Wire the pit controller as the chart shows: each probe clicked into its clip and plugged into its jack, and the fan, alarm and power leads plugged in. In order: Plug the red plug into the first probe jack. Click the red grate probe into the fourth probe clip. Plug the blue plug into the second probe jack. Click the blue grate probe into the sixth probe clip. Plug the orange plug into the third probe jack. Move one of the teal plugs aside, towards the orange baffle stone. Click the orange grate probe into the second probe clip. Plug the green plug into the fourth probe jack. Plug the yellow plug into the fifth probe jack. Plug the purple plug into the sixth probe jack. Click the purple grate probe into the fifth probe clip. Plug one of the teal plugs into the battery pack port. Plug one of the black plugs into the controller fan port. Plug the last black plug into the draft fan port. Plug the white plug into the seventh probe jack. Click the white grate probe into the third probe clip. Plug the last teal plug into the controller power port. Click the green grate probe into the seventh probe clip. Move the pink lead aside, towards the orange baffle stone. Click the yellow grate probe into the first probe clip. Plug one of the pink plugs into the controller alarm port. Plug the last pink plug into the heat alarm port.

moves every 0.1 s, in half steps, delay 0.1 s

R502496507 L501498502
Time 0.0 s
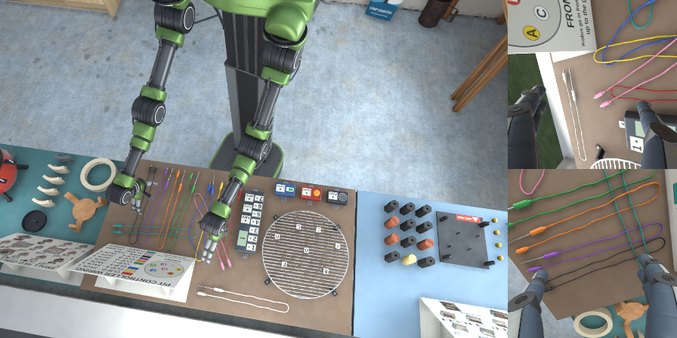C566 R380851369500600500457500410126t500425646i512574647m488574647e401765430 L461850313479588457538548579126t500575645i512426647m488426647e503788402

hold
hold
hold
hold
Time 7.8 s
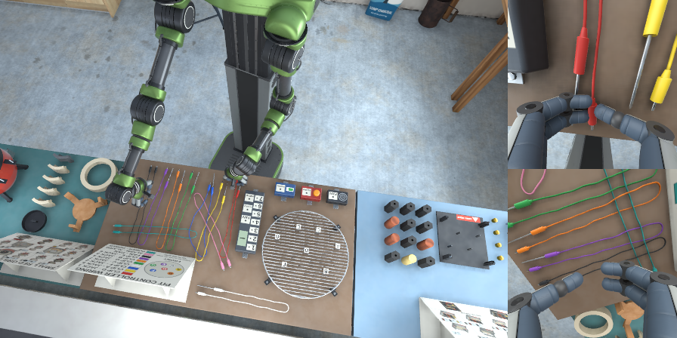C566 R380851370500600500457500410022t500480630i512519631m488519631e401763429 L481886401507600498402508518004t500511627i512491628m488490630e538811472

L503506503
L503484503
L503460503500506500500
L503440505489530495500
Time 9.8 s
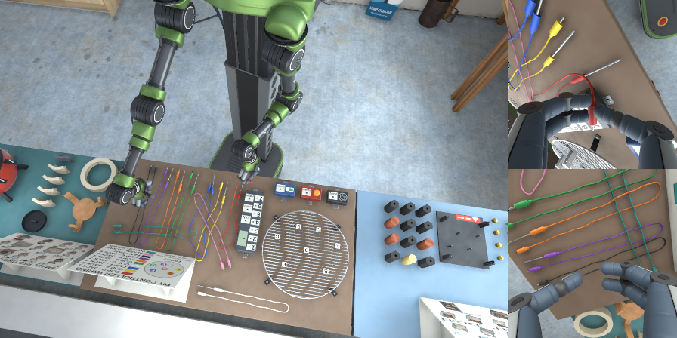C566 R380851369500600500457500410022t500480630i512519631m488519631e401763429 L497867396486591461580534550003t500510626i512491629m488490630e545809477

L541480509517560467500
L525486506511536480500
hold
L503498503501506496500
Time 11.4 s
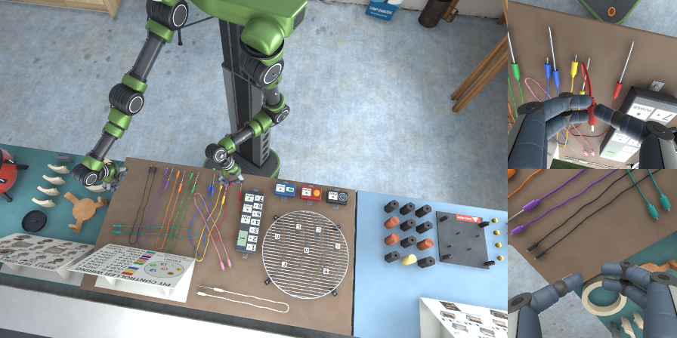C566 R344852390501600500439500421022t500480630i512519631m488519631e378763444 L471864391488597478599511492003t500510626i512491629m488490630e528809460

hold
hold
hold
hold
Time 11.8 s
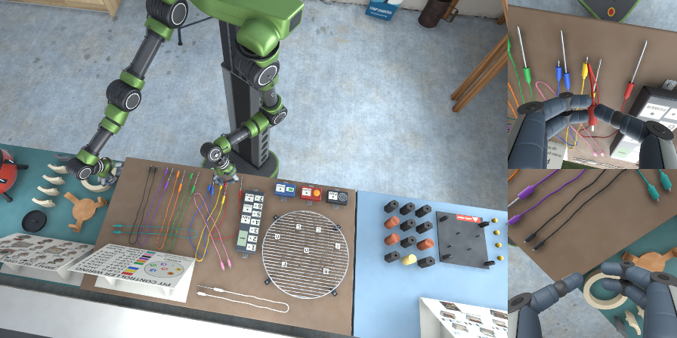C566 R340851394500600500436500423022t500480630i512519631m488519631e375763447 L468864391487597479599511489003t500510626i512491629m488490630e526809459

hold
L498498501
hold
hold
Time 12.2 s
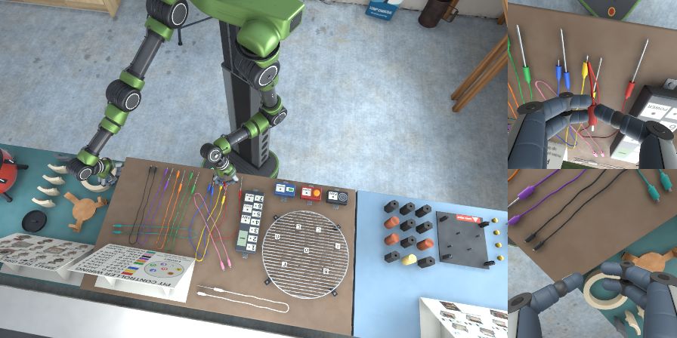C566 R340851394500600500436500423022t500480630i512519631m488519631e375763446 L468864391487597479599511489003t500510626i512491629m488490630e526809458

hold
hold
hold
hold
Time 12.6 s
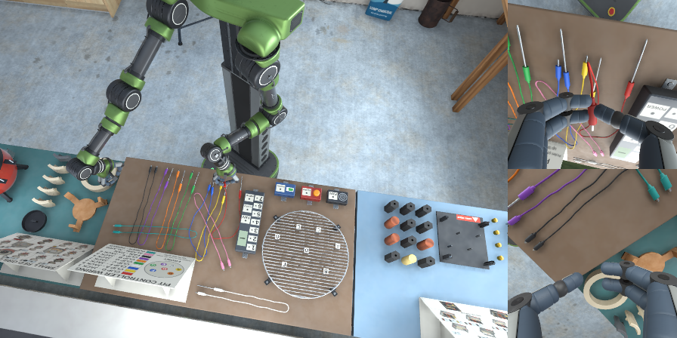C566 R340851394500600500436500423022t500480630i512519631m488519631e375763446 L468864391487597479599511489003t500510626i512491629m488490630e526809458

hold
R503506505e499506498 L501508502e498510500
R503522505e499522498 L501524502e498526500
R503538505e499538498 L501540502e498542500
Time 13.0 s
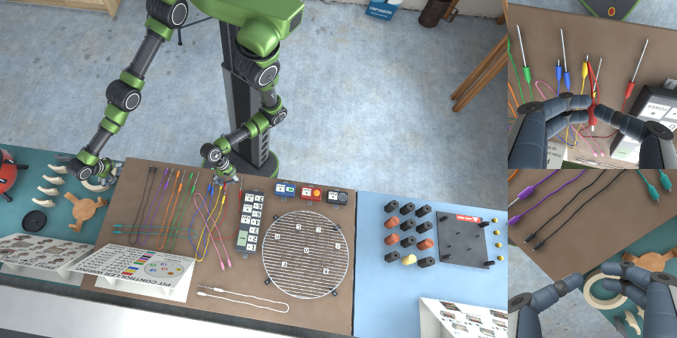C566 R340851394500600500436500423022t500480630i512519631m488519631e375763446 L468864391487597479599511489003t500510626i512491629m488490630e526810458

R503544503e499544498 L501544502e497548497
R501536502e499538498 L500538500e497542497
hold
hold
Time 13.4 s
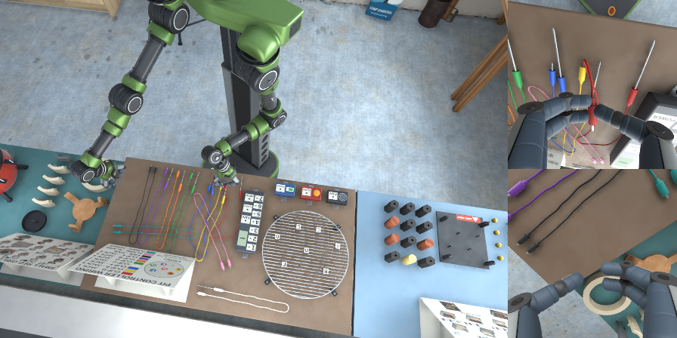C566 R340858394500600500436500423022t500480630i512519631m488519631e375770446 L468871391487597479599511489003t500510626i512491629m488490630e526816458

hold
hold
L511494480496514493500
L521486452490528483500
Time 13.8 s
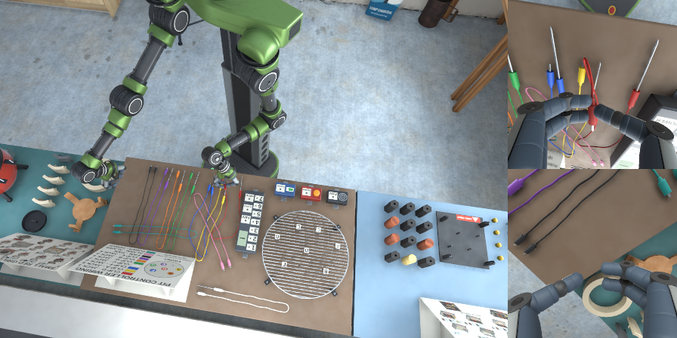C566 R340859394500600500436500423022t500480630i512519631m488519631e375771446 L468872391487597479599511489003t500510626i512491629m488490630e526818458

L533476411486552465500
L542468383482570448500
L549462366485580428500
L552460363489584413500
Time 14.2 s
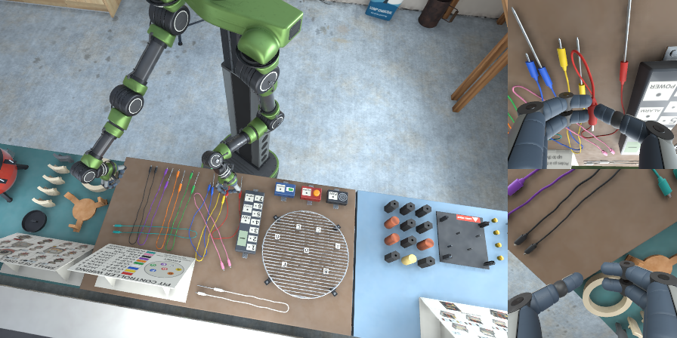C566 R340859394500600500436500423022t500480630i512519631m488519631e375771446 L472869379496597475594496466003t500510626i512491629m488490630e522818457

L551462366497580400500
L549466372503574391500
L545470380509568387500
L544474385515562384500
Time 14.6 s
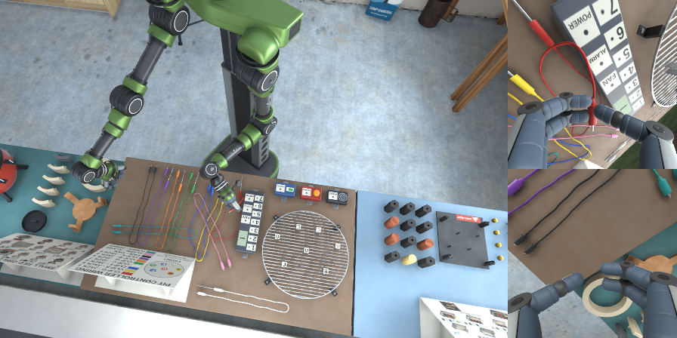C566 R340859394500600500436500423022t500480630i512519631m488519631e375771446 L481863357531590468557456431003t500510626i512491629m488490630e514820451

L540480391522554382500
L541486395526550381500
L539492398533546380500
L538498402537542381500
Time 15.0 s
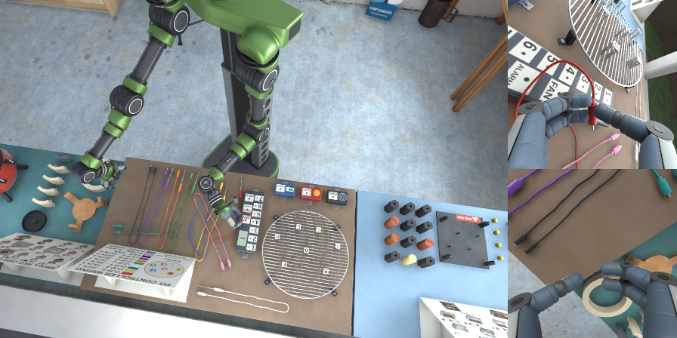C566 R340859394500600500436500423022t500480630i512519631m488519631e375771447 L490860339569561461499447415003t500510626i512491629m488490630e506820442

L536502408540536384500
L536506416540532391500
L530506433533524411500
L521506452525518436500
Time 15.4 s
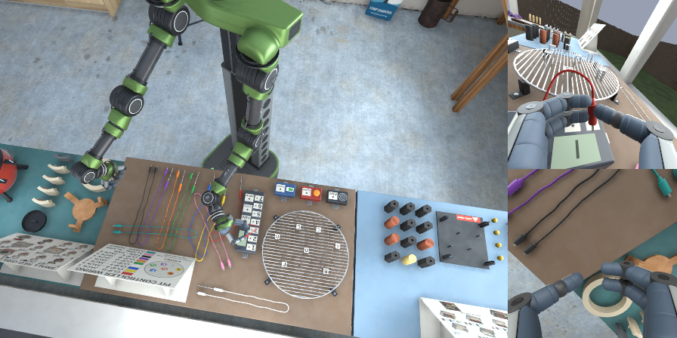C566 R340859394500600500436500423022t500480630i512519631m488519631e375771447 L496858323587518454456483412003t500510626i512491629m488490630e500820433

L511504474516510463500
hold
hold
L502498500500502498500
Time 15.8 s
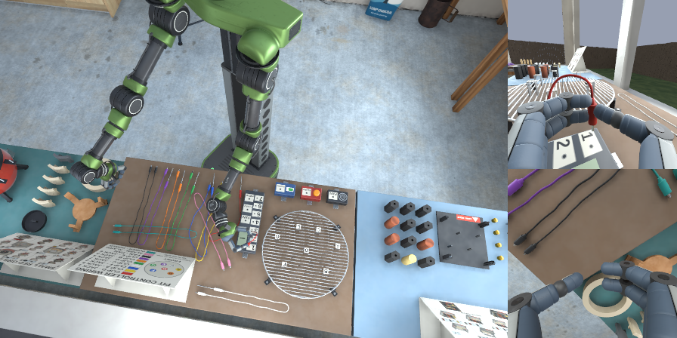C566 R340859394500600500436500423022t500480630i512519631m488519631e375771447 L499859317586499448449506415003t500510626i512491629m488490630e498819428

hold
hold
hold
L501506502502500499500
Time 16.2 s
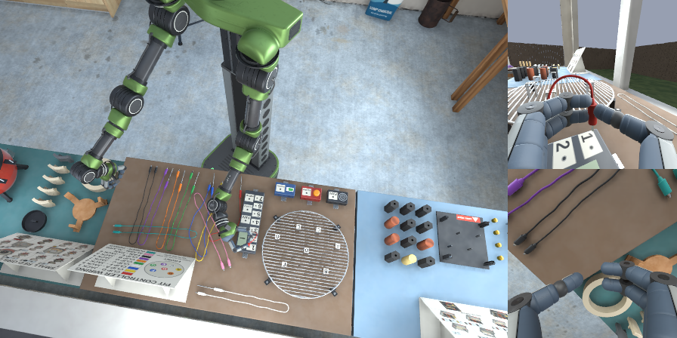C566 R340859394500600500436500423022t500480630i512519631m488519631e375771447 L499859317585499448448507415003t500510626i512491629m488490630e499819428

L499516504503500495500
L499524504504502493500
L500528502503502495500
L500532502
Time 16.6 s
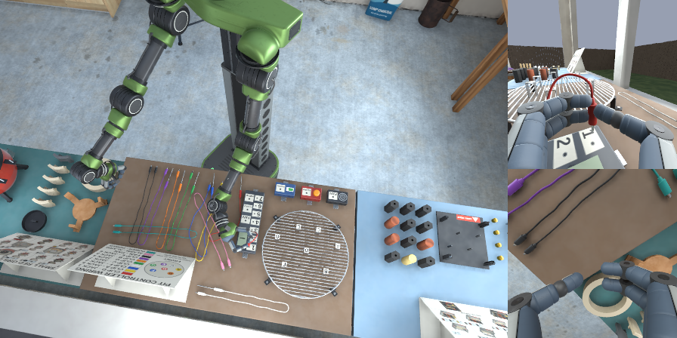C566 R340859394500600500436500423022t500480630i512519631m488519631e375771447 L499862317585497447448510415003t500510626i512491629m488490630e498819427

L500530502
L501524502
L504516501
L504510499
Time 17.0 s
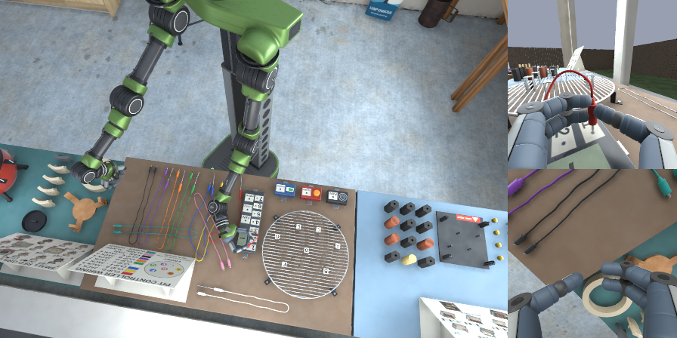C566 R340859394500600500436500423022t500480630i512519631m488519631e375771447 L499867317585497447447511416003t500510626i512491629m488490630e496818424

L504506499
hold
L504502501
L501502502500500498500
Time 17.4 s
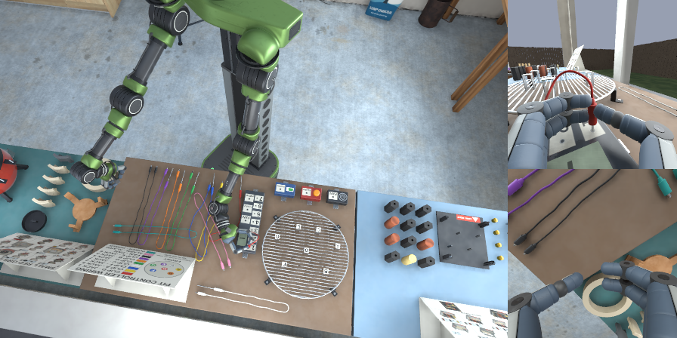C566 R340859394500600500436500423022t500480630i512519631m488519631e375771447 L499868317585497447447511416003t500510626i512491629m488490630e496817423

L499504504
L497504503499500498500
L499502504
hold
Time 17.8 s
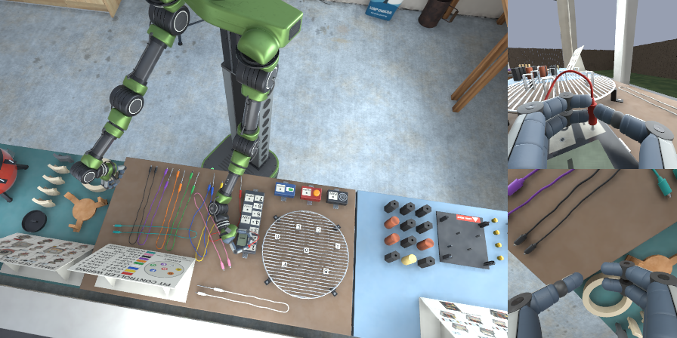C566 R340859394500600500436500423022t500480630i512519631m488519631e375771447 L499868317585496447448512416003t500510626i512491629m488490630e495817422

hold
L501502502
L501504502499500498500
L501508504
L501512504
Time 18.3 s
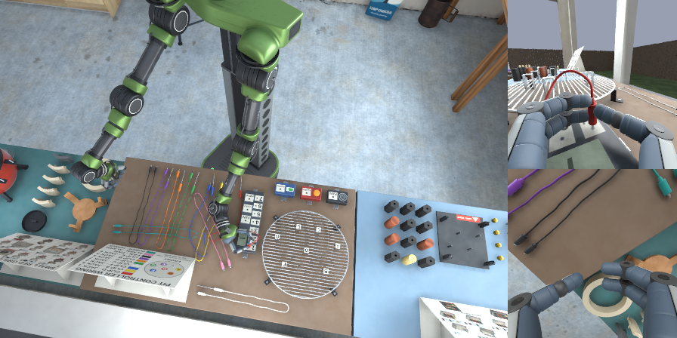C566 R340859394500600500436500423022t500480630i512519631m488519631e375771447 L499869317585495447448511416003t500510626i512491629m488490631e495817422

L501514504
L501514504
L503516505
L503518505
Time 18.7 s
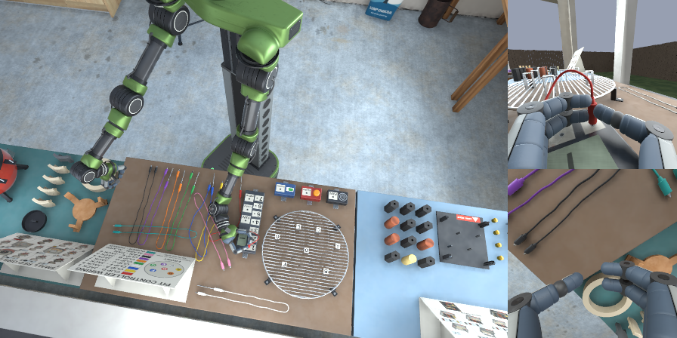C566 R340859394500600500436500423022t500480630i512519631m488519631e375771447 L499870317585494447448511415003t500510626i512490629m488490631e494816420

L503518505t500492496i500509496m500511494
L503520505
L503516505
hold
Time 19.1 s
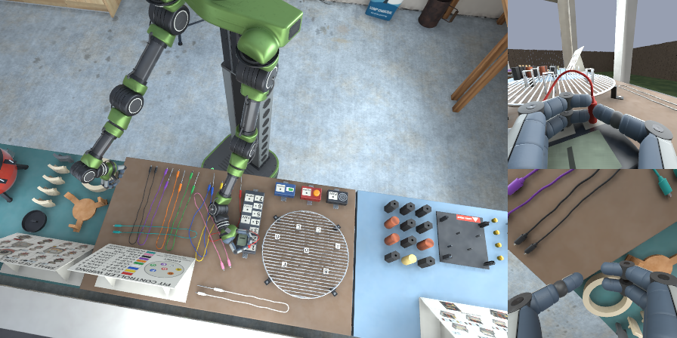C566 R340859394500600500436500423022t500480630i512519631m488519631e375771447 L499871317585495447448511415002t500509626i512490630m488490631e493816418

Lt500491495i500509495m500511494
hold
hold
L503506503t500492495i500508495m500509494
L503500503t500500499i500501497m500502497
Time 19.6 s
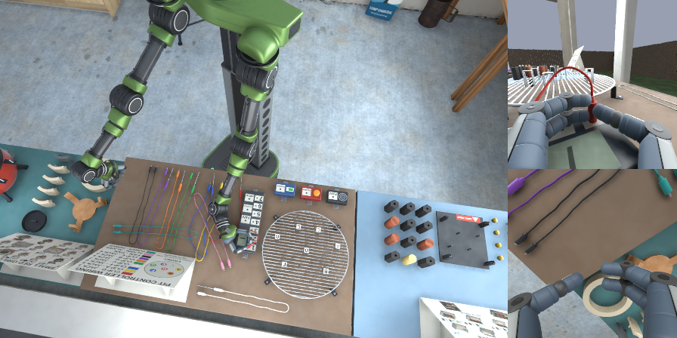C566 R340859394500600500436500423022t500480630i512519631m488519631e375771446 L498871317585495447448511416002t500509626i512490631m488490631e493816418

L501498502t500508502i500493499m500494499
Lt500511503i500491500m500491500
Lt500511503i500490501m500490500
Lt500506502m500492500
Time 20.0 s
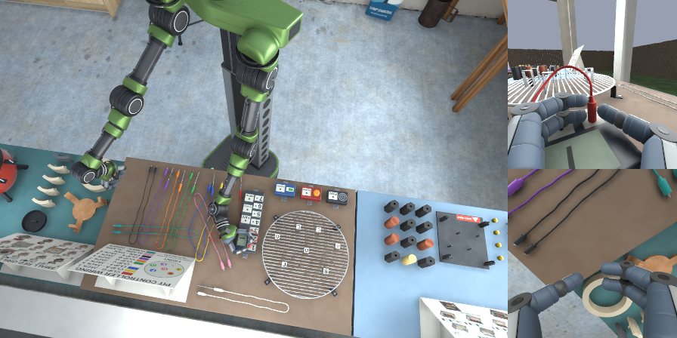C566 R340859394500600500436500423022t500480630i512519631m488519631e375771446 L498872317585495447448512416015t500517628i512484630m488484630e493816419

Li500497501m500494500
hold
Li500501500
L491496510m500500501
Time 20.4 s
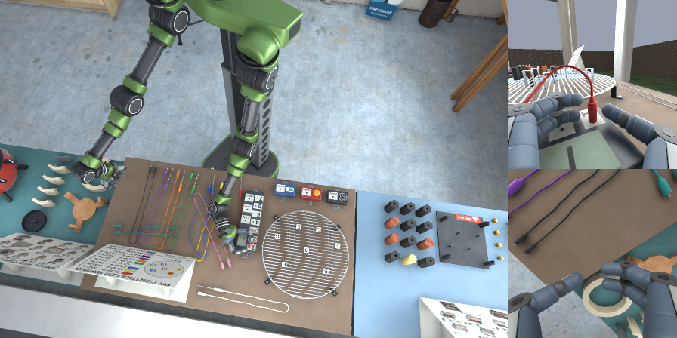C566 R340859394500600500436500423022t500480630i512519631m488519631e375771447 L498871317585495447448512416025t500521630i512480631m488478630e493816419

L472494522
L454472534m500502500
L445436537498500501500m500502500
L437420552496502515500m500503500
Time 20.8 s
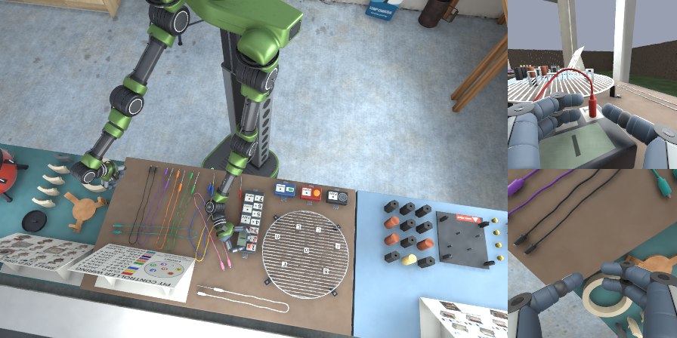C566 R340859394500600500436500423022t500480630i512519631m488519631e375771447 L494869320585495447448511416024t500521630i512481631m488478631e493817421

L423430573494506540500m500502500
L412454595492508562500
L402472607495510577500
L399482612499510582500
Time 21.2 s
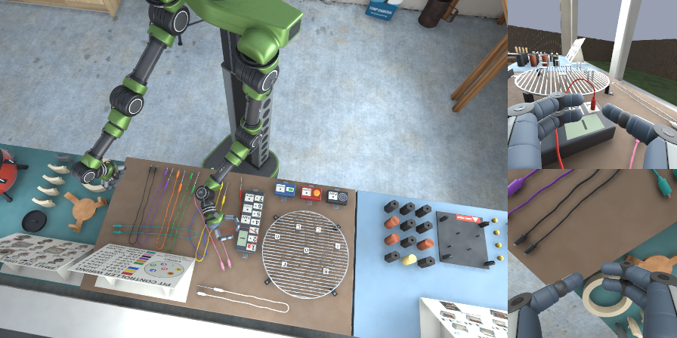C566 R340859394500600500436500423022t500480630i512519631m488519631e375771447 L481860331582512444444496417023t500521630i512481631m488480631e499820434

L396488616505510586500
L398490614512510584500
L401490611516510581500
L415490598517508570500
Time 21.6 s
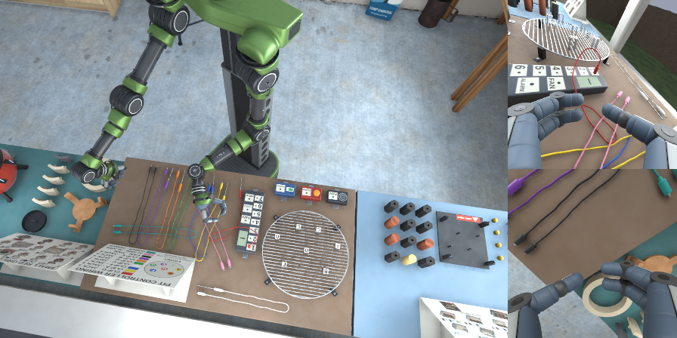C566 R340859394500600500436500423022t500480630i512519631m488519631e375771447 L464858349564548441447472420023t500521630i512481631m488480631e507821444

L433492576517506554500
L458494551514502535500
L477498527508502518500
hold
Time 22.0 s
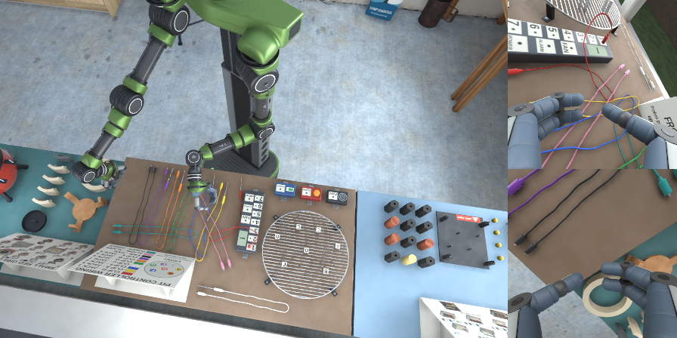C566 R340859394500600500436500423022t500480630i512519631m488519631e375771446 L453858361545569444453465419023t500521630i512481631m488480631e512820447

hold
hold
hold
B500501501
B496508510
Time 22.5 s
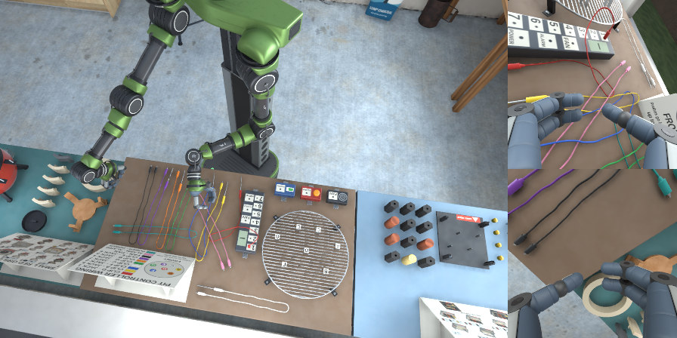C566 R340859394500600500436500423022t500480630i512519631m488519631e375771446 L452858362543571444454464419023t500521630i512481631m488480631e513820447

B490521526
B484535543
L517500496 B479544555
B477548559
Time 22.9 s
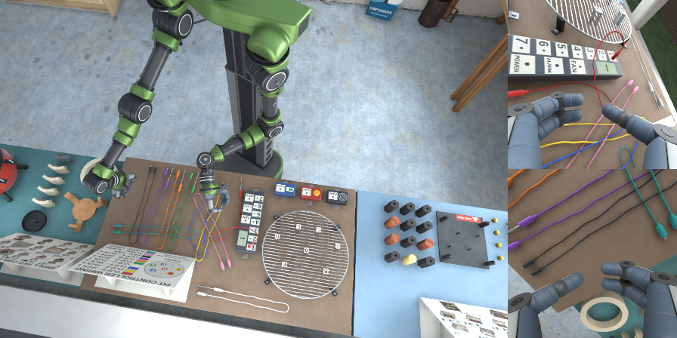C566 R360860379501600500444500417022t500480630i512519631m488519631e388772437 L474858357549570448461464415023t500521630i512481631m488480631e525820447

B478546557
B482538547
B488525532
B495510514
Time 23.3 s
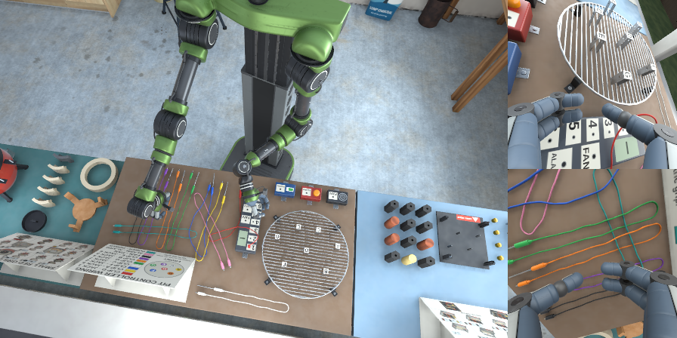C566 R400858358499600500456500410022t500480630i512519631m488519631e419771418 L516858353555571456474464410023t500521630i512481631m488480631e553820451

hold
hold
hold
hold
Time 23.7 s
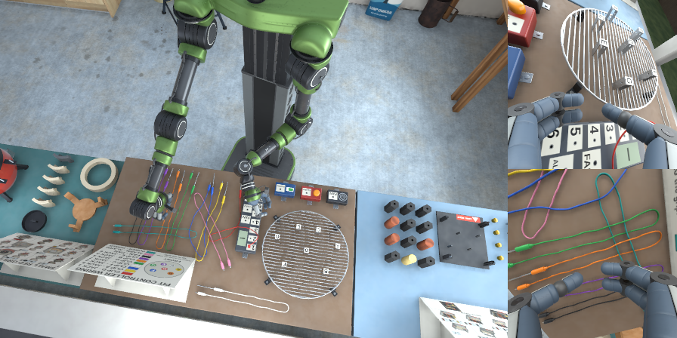C566 R402859357500600500458500409022t500480630i512519631m488519631e423771416 L519858354557570457476464410023t500521630i512481631m488480631e556820452

hold
hold
hold
hold
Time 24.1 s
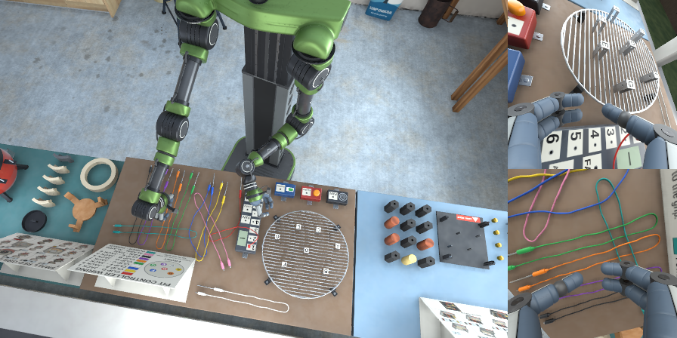C566 R404859356500600500458500409022t500480630i512519631m488519631e424771416 L521858354556571457476464410023t500521630i512481631m488480631e557820452

hold
hold
hold
hold
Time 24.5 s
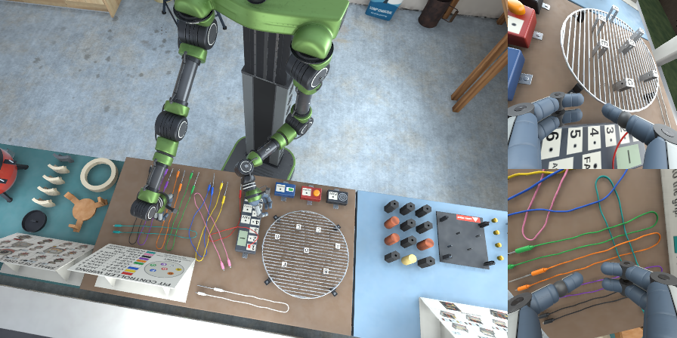C566 R403859356500600500458500409022t500480630i512519631m488519631e424771416 L520858354557570457476464410023t500521630i512481631m488480631e557820452

L483502516503502513500
L460506533508504527500
L427512558515506545500
L404518576522508559500
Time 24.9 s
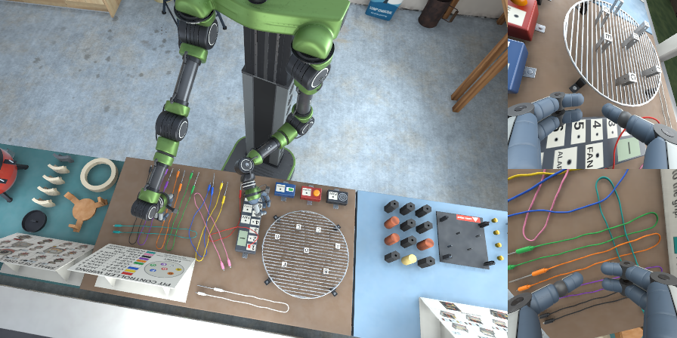C566 R404859356500600500458500409022t500480630i512519631m488519631e424771416 L516859357550576458478464409023t500521630i512481631m488480631e557820453

L388522589529506565500
L385526594534504567500
L391536594538502559500
L405548589540500552500
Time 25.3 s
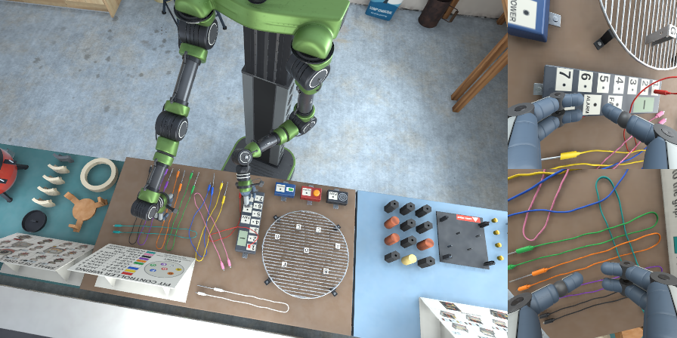C566 R404859356500600500458500409022t500480630i512519631m488519631e424771416 L498863370519593469487472405023t500521630i512481631m488480631e560820454

L432554571536498536500
L460550550528498522500
L482534529518498511500
L494518515
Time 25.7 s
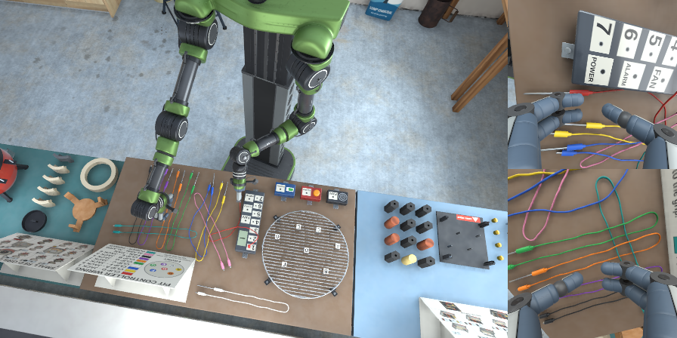C566 R404859356500600500458500409022t500480630i512519631m488519631e424771416 L487871381500599487491487401023t500521630i512481631m488480631e561820453

hold
hold
hold
hold
L500508500500498500500
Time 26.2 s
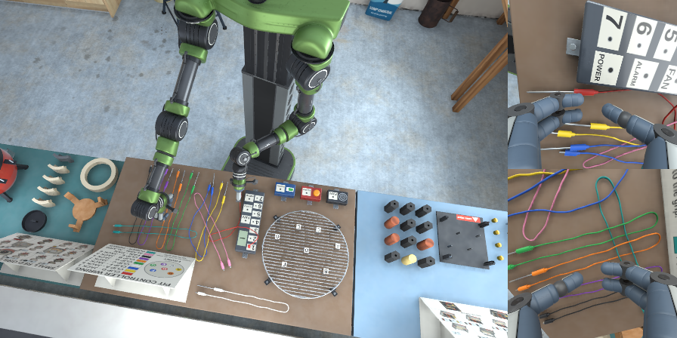C566 R404859356500600500458500409022t500480630i512519631m488519631e424771416 L486873383499599490492490401023t500521630i512481631m488480631e560820453

L500518502
L500532502500494500500
L500542502498494500500
L500548502498494500500
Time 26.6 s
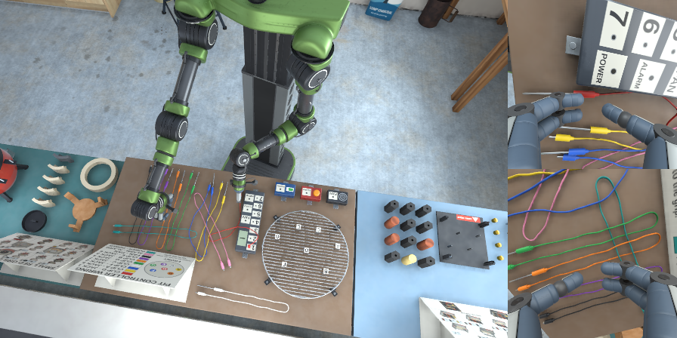C566 R404859356500600500458500409022t500480630i512519631m488519631e424771416 L486876383499599490494490401023t500521630i512481631m488480631e560820453

L500548502
L500538502500496500500
L502528500
L502516500
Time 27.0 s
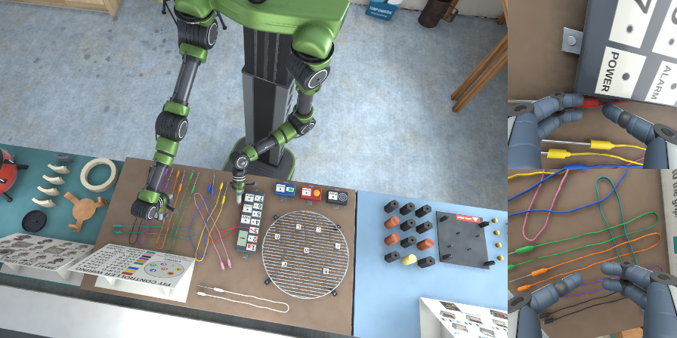C566 R404859356500600500458500409022t500480630i512519631m488519631e424771416 L486884382500599489496489401023t500521630i512481631m488480631e559820452

L501508502
L493506504
L482506508i500499502
L473506510t500499500
